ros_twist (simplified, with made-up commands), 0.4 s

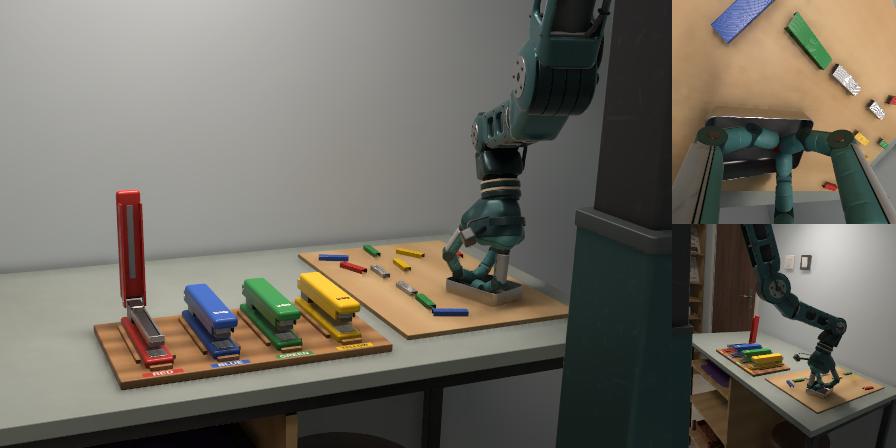R 433 -85 21, 33 11 -94, 94 3 33, 7, tips 0 -15 137, 3 2 135, -14 8 137. Base. Camera -759 659 473, 89 -38 -25, -39 -92 3

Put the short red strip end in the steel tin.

twist: {linear: {x: 0.001, y: 0.003, z: 0.069}, angular: {x: -0.02, y: 0.02, z: 0.02}}
gripper: {position: 0.009}
thumb: {thumb_x: 0.000, thumb_y: -0.008, thumb_z: 0.002}
index: {index_x: 0.000, index_y: 0.000, index_z: 0.000}
middle: {middle_x: -0.008, middle_y: 0.005, middle_z: 0.003}
cmd_vel: {linear: {x: 0.000, y: 0.000}, angular: {z: 0.000}}
